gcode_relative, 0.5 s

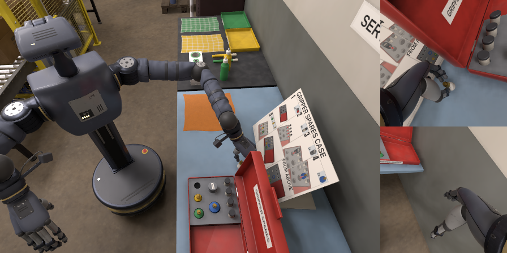R 515 -250 239, 0 0 -100, 100 0 0, 96, tips 15 -12 123, 21 106 124, 4 106 125, -13 107 122, -28 104 102. L 645 419 42, -1 0 -100, -97 -25 1, 23, tips 15 -30 123, 24 -69 125, 6 -67 125, -10 -40 65, -21 -39 59. Base. Camera 897 -18 880, -52 35 -78, 60 80 -4

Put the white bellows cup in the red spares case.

T2 G91 G1 X-0.3 Y0.0 Z-0.7 A0.0 B0.0 C0.0 S16.1
T2 M100 (thumb) -0.1 -1.7 1.0
T2 M100 (index) 0.0 7.5 0.0
T2 M100 (middle) 0.2 3.3 0.4
